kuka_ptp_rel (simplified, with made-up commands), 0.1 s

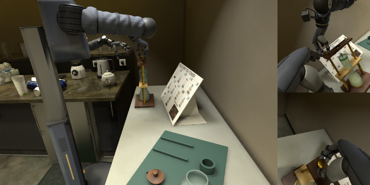R joints 80 3 -89 94 44 -89 88, 510 114 1180, -1 1 -100, 100 7 0, 17, tips 14 30 124, 24 63 125, 6 61 124, -10 42 56, -22 42 51. L joints -17 48 20 120 108 -59 -47, 405 255 1191, 20 -52 -83, -53 65 -54, 96, tips 15 12 123, 21 -106 124, 4 -106 125, -13 -107 122, -28 -104 102. Torso joints 924. Camera 27 -992 1383, 34 86 -37, 92 -39 -7

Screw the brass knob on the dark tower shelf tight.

R: PTP_REL {A1 0.36, A2 -3.10, A3 0.02, A4 -3.95, A5 1.80, A6 -5.11, A7 7.26}
R: GRIP(2.4)
L: PTP_REL {A1 0.08, A2 0.12, A3 0.05, A4 0.08, A5 0.03, A6 0.01, A7 0.22}
SET_torso({t1 -1.3})
